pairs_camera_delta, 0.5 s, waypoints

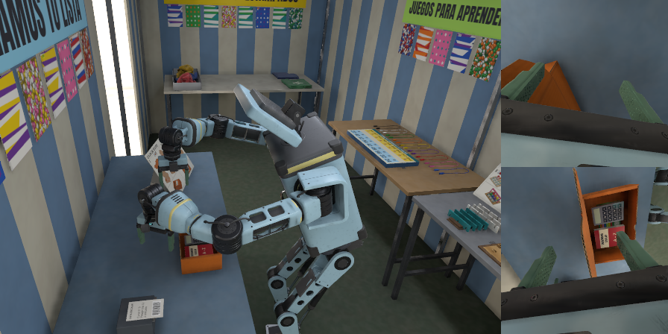R -312 67 1457, -3 89 46, 97 -9 24, 89. L -347 284 1312, -4 89 45, -95 -17 26, 110. Base. Camera 1041, 4 -89 -46

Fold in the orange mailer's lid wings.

R: position x=+6 y=+34 z=+18 rotation rx=-4.1 ry=-6.9 rz=+17.1 grip=-59 | L: position x=+0 y=+0 z=-1 rotation rx=+0.0 ry=+0.1 rz=+0.0 | base forward=+0 left=+0 turn_left=+0.0
